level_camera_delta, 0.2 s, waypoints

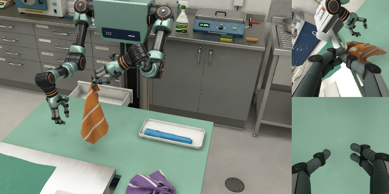R -410 964 1265, 26 96 -3, -28 5 -96, 40, tips 0 -29 146, 12 28 146, -12 28 147. L -215 683 1163, -81 58 3, 52 70 48, 0, tips 0 8 144, 12 1 146, -12 -2 145. Base. Camera 1884, 1 55 84, 100 -1 0

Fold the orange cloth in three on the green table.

R500500500500500500501t500499500i500500500m500500500 L499488500502500505500t500478487i500518489m500516491 B500500500
